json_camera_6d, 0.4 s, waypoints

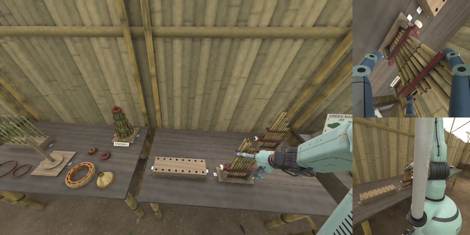R 406 233 631, -4 34 94, -7 -94 34, 142, tips 0 -77 147, 73 38 146, -72 37 147. Base. Head 3 40. Camera 845, 0 -77 -64
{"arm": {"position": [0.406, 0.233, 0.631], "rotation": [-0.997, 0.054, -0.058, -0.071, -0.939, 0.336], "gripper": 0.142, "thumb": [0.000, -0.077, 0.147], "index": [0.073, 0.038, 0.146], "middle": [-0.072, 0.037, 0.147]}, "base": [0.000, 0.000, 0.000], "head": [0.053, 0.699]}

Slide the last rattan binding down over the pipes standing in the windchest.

{"arm": {"position": [0.405, 0.253, 0.648], "rotation": [-0.997, 0.056, -0.058, -0.073, -0.938, 0.340], "gripper": 0.128, "thumb": [0.000, -0.075, 0.148], "index": [0.057, 0.033, 0.150], "middle": [-0.056, 0.032, 0.151]}, "base": [0.000, 0.000, 0.000], "head": [0.055, 0.697]}
